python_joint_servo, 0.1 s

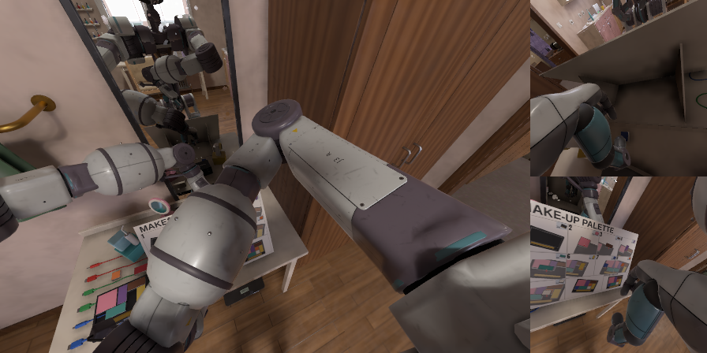R joints 99 -5 -113 136 -111 115 -1, 282 92 217, 1 0 -100, 82 -57 1, 24, tips 24 27 133, 25 89 135, 9 54 92. L joints 92 36 -100 83 116 -73 -97, 640 120 126, 6 6 -100, 72 69 8, 25, tips 24 -27 134, 25 -89 136, 9 -55 92. Torso joints 538. Base. Camera 147 -18 760, 70 -16 -70, -22 -97 0
right.servo_j([1.733, -0.082, -1.968, 2.380, -1.929, 2.013, -0.017])
right.gripper.move(0.024)
right.move_thumb(0.024, 0.027, 0.133)
right.move_index(0.025, 0.089, 0.135)
right.move_middle(0.009, 0.054, 0.092)
left.servo_j([1.598, 0.633, -1.750, 1.455, 2.021, -1.271, -1.701])
left.gripper.move(0.025)
left.move_thumb(0.024, -0.027, 0.134)
left.move_index(0.025, -0.089, 0.136)
left.move_middle(0.009, -0.055, 0.092)
torso.move(0.538)
base.move(0.000, 0.000, 0.000)

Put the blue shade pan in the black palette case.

right.servo_j([1.732, -0.082, -1.969, 2.380, -1.930, 2.012, -0.017])
left.servo_j([1.568, 0.512, -1.777, 1.353, 1.977, -1.372, -1.940])
left.move_index(0.024, -0.089, 0.136)
